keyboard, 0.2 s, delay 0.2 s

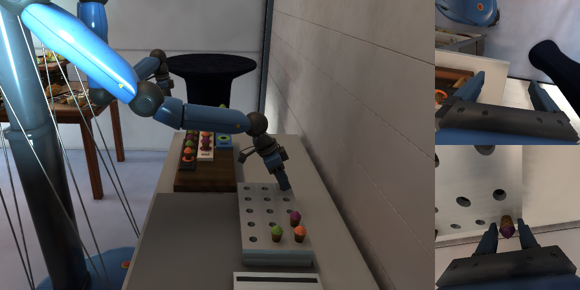R 222 545 861, 48 88 -1, 1 0 100, 43. L -231 490 1450, 15 99 0, 1 -1 100, 94. Base. Camera 638, 1 44 90, 100 -1 0

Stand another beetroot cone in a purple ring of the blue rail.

R> a1 f1 x13
